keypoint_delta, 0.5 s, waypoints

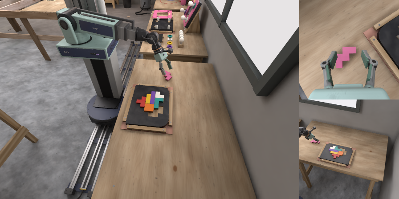R 122 576 790, 44 83 -34, -62 0 -79, 69. Camera 642, 0 74 67, 100 0 0

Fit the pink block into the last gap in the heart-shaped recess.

R515522488500501501500501501
